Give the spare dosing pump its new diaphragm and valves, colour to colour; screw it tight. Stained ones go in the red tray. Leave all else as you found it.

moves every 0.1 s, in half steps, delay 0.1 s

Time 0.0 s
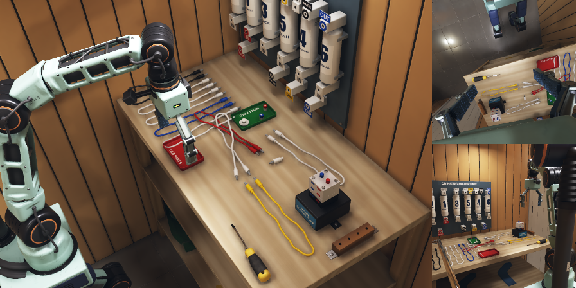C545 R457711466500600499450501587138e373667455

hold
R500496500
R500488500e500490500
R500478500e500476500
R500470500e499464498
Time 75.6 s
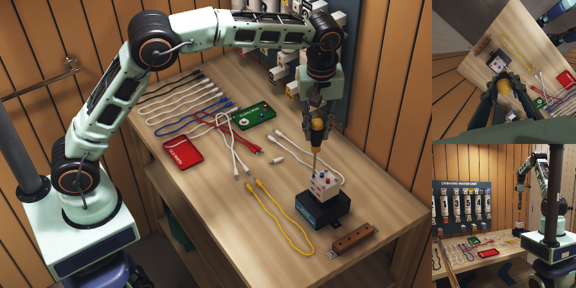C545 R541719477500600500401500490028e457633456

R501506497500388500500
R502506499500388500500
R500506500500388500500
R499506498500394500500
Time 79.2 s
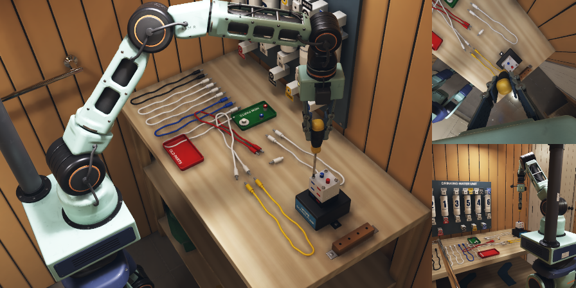C545 R541718477501600500599499513028e454636474

R500508500500392500500
R500508500500386500500
R500508500500386500500
R500508500500386500500
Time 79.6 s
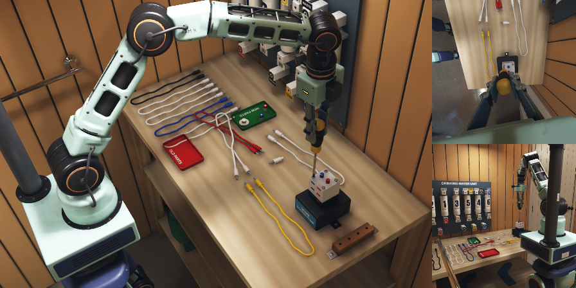C545 R541718477501600500559499581028e454635469

R502508499500388500500
R500508500500386500500
R500508500500386500500
R499506498500388500500
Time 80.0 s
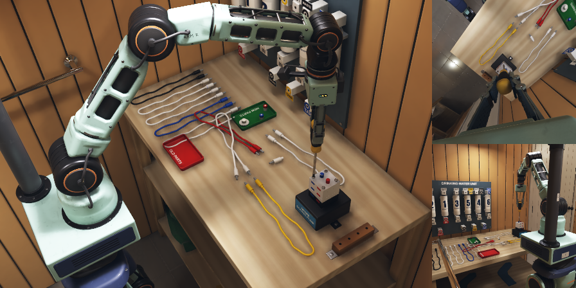C545 R541719477500600500479500598028e455634464

R501506497500388500500
R502506499500390500500
R500506500498390501500
R500506500500386500500
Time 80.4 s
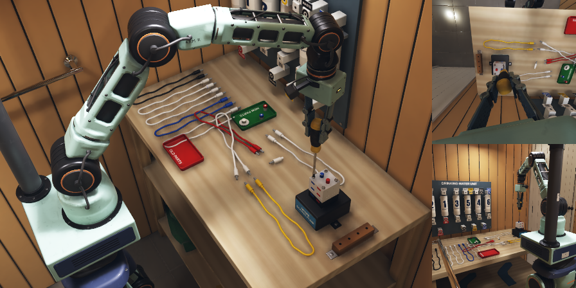C545 R541719478500600500414500550028e456633459

R499506498500386500500
R501506497500386500500
R502506499500388500500
R502506499500388500500
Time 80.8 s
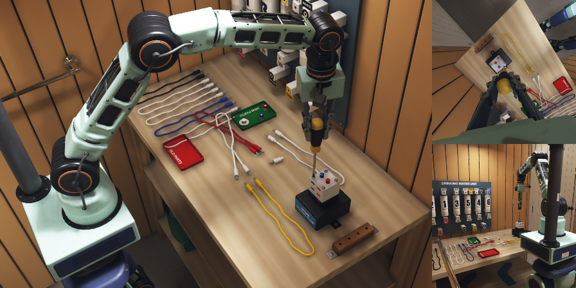C545 R541719477500600500405500469028e457633455

R500506500500388500500
R499506498500388500500
R499506498500388500500
R499506498500394500500
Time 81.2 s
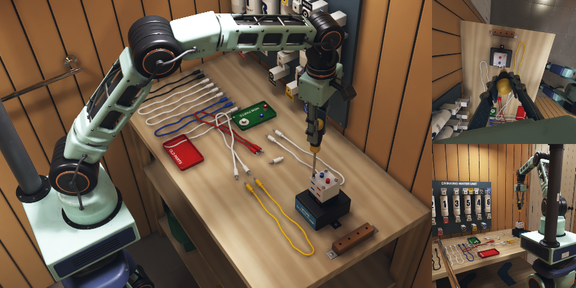C545 R541719477500600500449500414028e458634452

R500506500500434500500
R502506499500476500500
hold
hold
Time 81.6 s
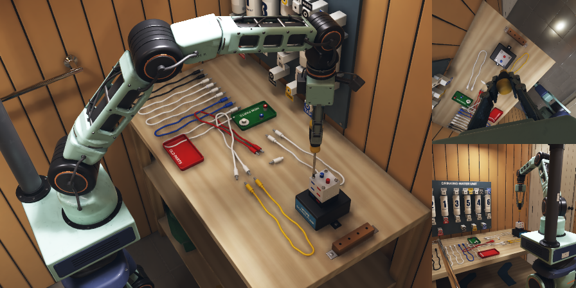C545 R541719477500600500487500401028e459634449

R500494500
R500486500500506500500
R500484500500544500500
R500492500500588500500
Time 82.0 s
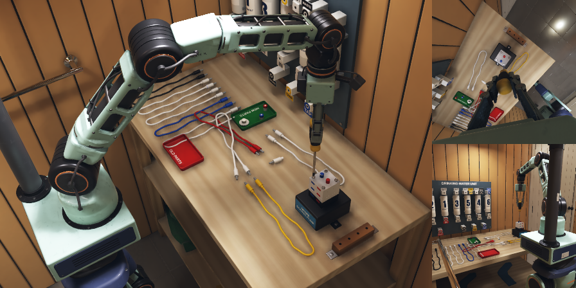C545 R541717477500600500472500404028e458634449

R501498502498606501500
R501500502498610501500e495498528
R501500502500610500500
R501498502500610500500
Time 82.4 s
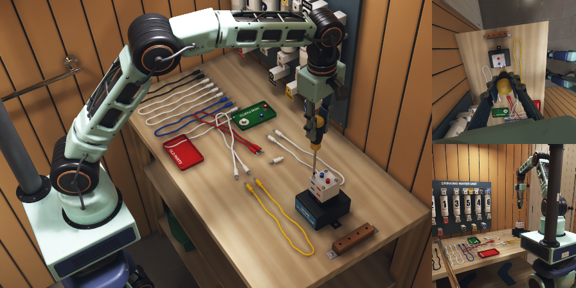C545 R541716478500600500411500454028e457633455

R500500500500612500500
R500500500500610500500
R500500500500610500500
R502500499501610502500
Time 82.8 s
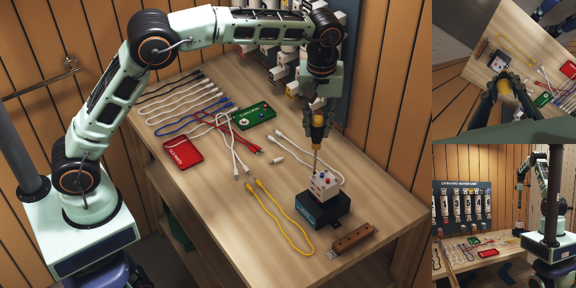C545 R542716478500600500406500535028e456633459

R502500499501612502500
R500500500498610501500
R500498500498610501500
R500500500500608500500
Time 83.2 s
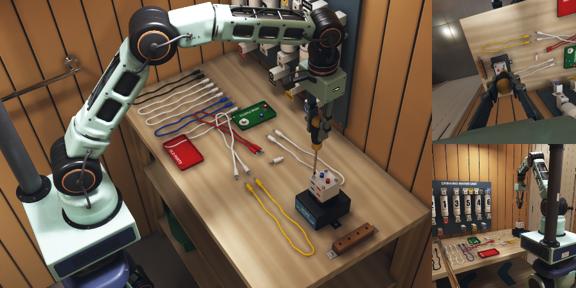C545 R542716478500600500464500593028e456634463

R500500500500610500500
R499500498500610500500
R499500498500610500500
R499500498500610500500
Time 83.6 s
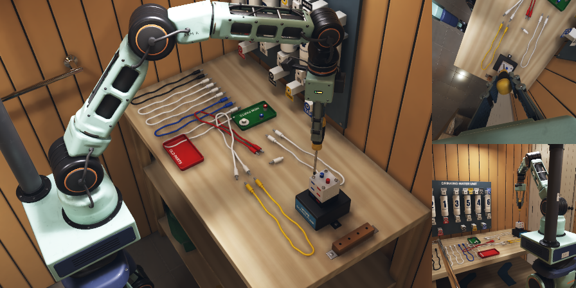C545 R542716477500600500545500589028e455634467

R498500501501610502500
R498502501501608502500
R500502500498610501500e498510529
R500504500498604501500
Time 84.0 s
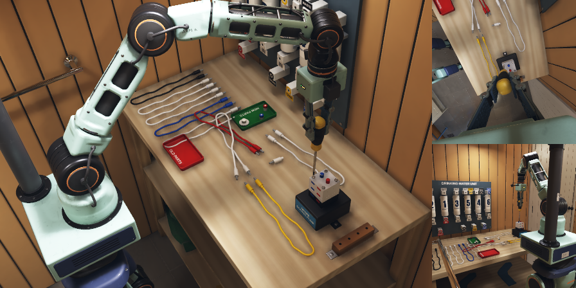C545 R541717477500600500596500527028e454636472

R498510501500566500500
R499516498500514500500
R499512498500456500500
R500508500500412500500
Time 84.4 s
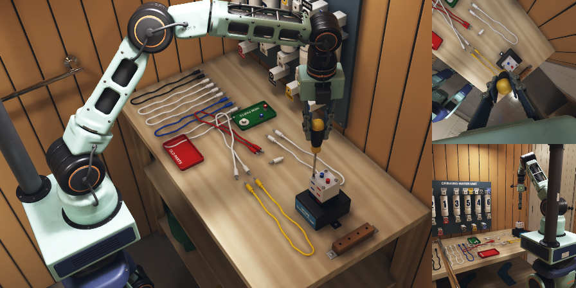C545 R541718477500600500599500513028e454636473

R500508500500394500500
R500508500500388500500
R500508500500388500500
R502508499500388500500
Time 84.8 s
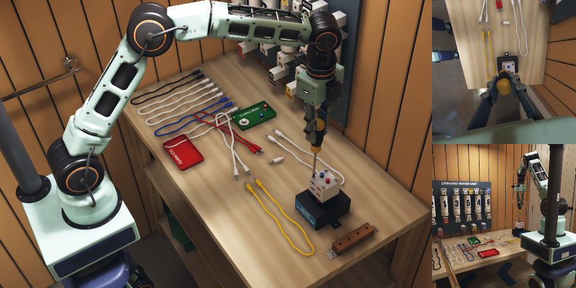C545 R541718477501600500567499575028e454635469

R502508499500388500500
R502508499500386500500
R500508500500386500500
R499506498500390500500
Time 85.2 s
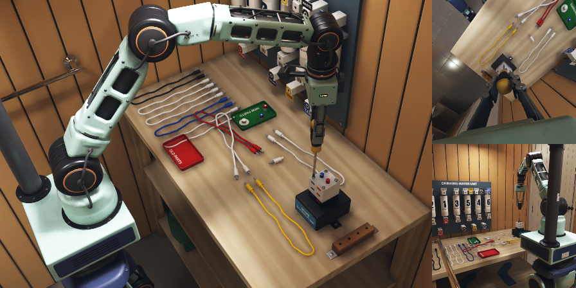C545 R541719477500600500479500598028e455634463

R499506498500388500500
R500506500500386500500
R502506499500386500500
R502506499500386500500
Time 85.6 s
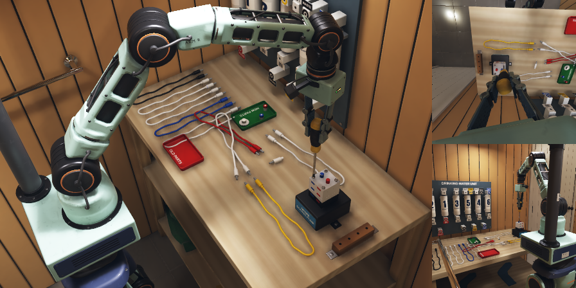C545 R541719477500600500413500550028e456633459

R500506500500388500500
R500506500500388500500
R500506500500388500500
R499506498500386500500
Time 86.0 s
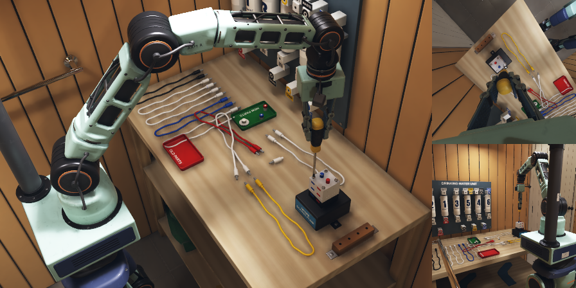C545 R541719477500600500402500480028e457633456

R499506498500388500500
R502506499500388500500
R502506499498386501500
R502506499500396500500
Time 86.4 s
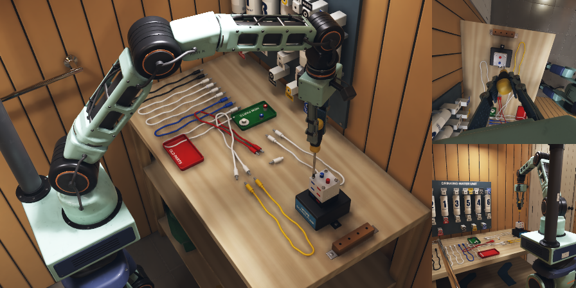C545 R541719477500600500450500413028e458634451

R499506498500434500500
hold
hold
hold
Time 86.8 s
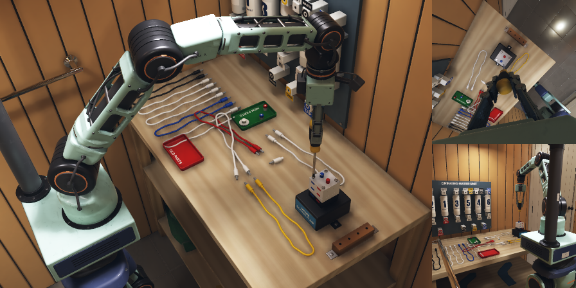C545 R541718477500600500487500401028e459634448

R501482497
R505464502
R534466522500514500500
R561486539500534500500
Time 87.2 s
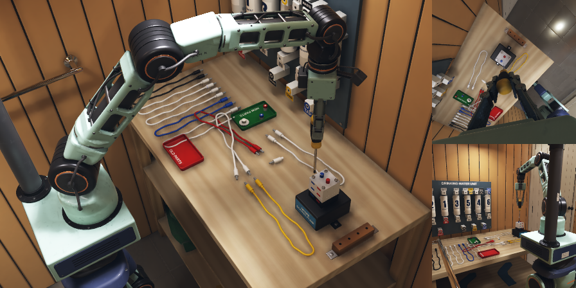C545 R544713479500600500482500402028e461636450

R550502530500564500500
R518504512500592500500
R498496501499604498500
R500496500499606498500
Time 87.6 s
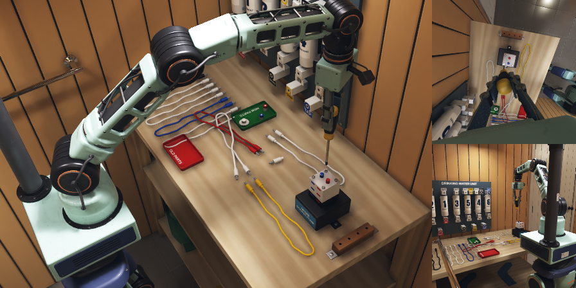C545 R550713483500600500436500423028e467642455

R503500501500606500500
R502500499501608502500
R500498500500608500500
R501500502498608501500
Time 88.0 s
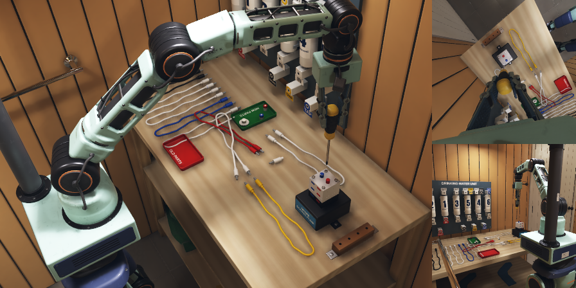C545 R551713483500600500400500504028e465642459

R500500500498604501500
R501500497500606500500
R501500497500606500500e496500521
R499500498500608500500
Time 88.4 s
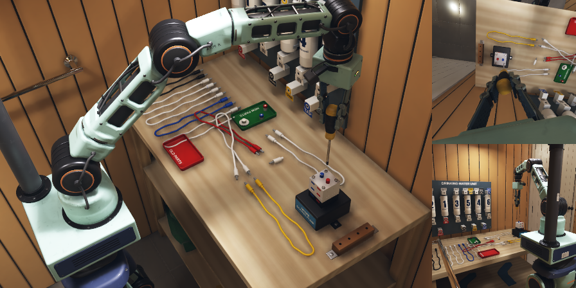C545 R551713483500600500426500567028e465642462

R500500500500608500500
R500500500500606500500
R501502497500606500500
R500504500501606502500
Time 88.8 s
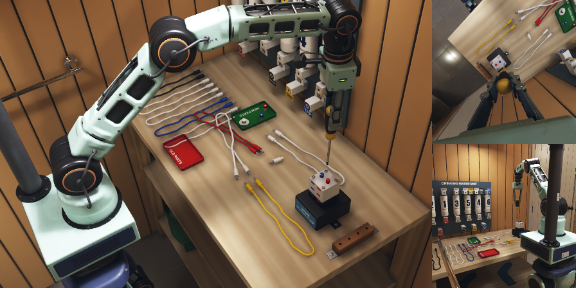C545 R551713483500600500507500600028e464642467

R499504498501608502500
R499502498498606501500
R499502498498606501500
R498502501500606500500
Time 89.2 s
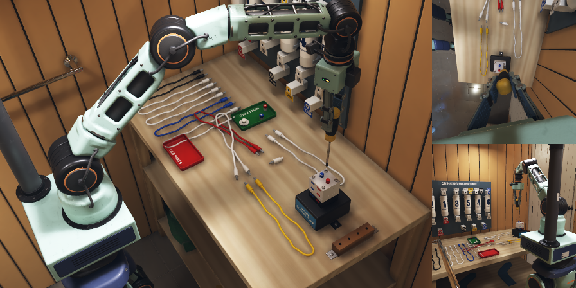C545 R551714482500600500577500563028e464643470

R498504501500604500500
R498502501500606500500
R498504501500608500500
R499504498498606501500
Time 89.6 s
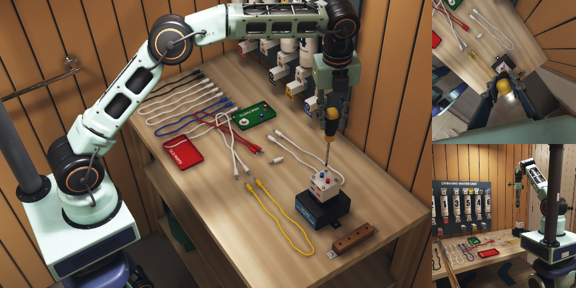C545 R550715483500600500599500489028e463644474

R500504500498606501500
R501502502500598500500
R498500501500562500500
R499500498500522500500
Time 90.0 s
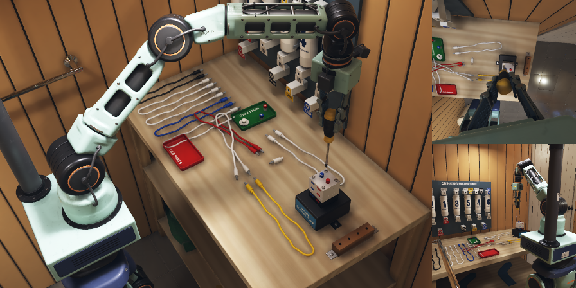C545 R550716483500600500573500432028e462645476

R500500500
hold
hold
hold
R501508502
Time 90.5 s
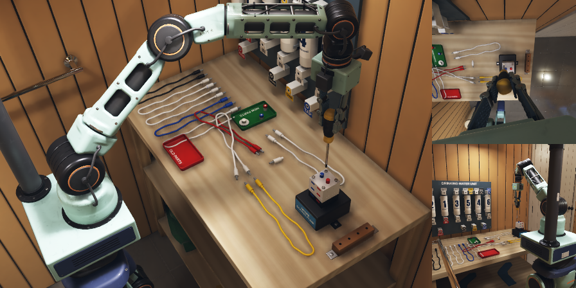C545 R550716483500600500570500429028e462645477

R501516502
R501522502
R498520501500492500500
R500512500500454500500
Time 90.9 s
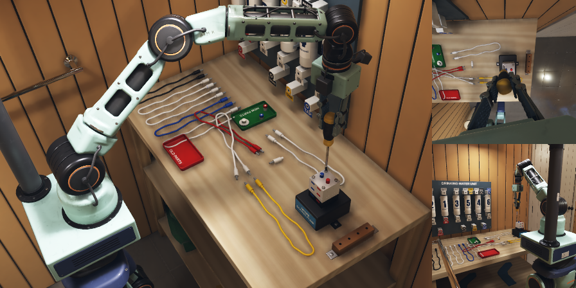C545 R550719483500600500572500430028e462645477

R500508500500414500500
R500508500501396502500e503498488
R500508500501390502500
R500508500501390502500
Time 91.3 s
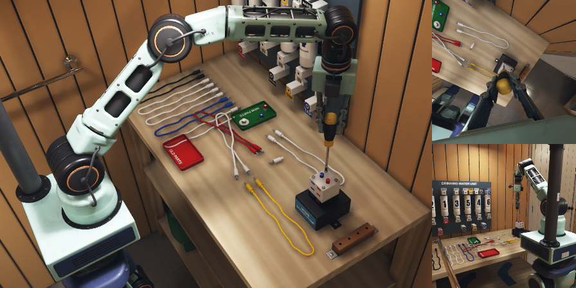C545 R550719483500600500600499495028e463644475

R500508500501388502500
R499508498501388502500
R499506498501390502500
R499506498501390502500
